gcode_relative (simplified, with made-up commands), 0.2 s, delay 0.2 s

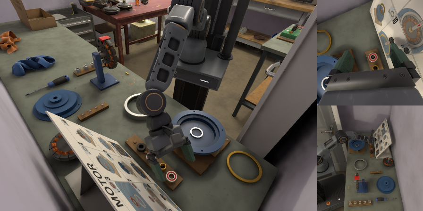R 697 168 96, 35 62 -71, 87 -49 0, 94. Base. Camera 943 213 547, -67 -29 -68, -44 89 5

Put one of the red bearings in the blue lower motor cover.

G91 G1 X0.4 Y0.2 Z-17.1 A0.0 B0.0 C0.0 S49.9
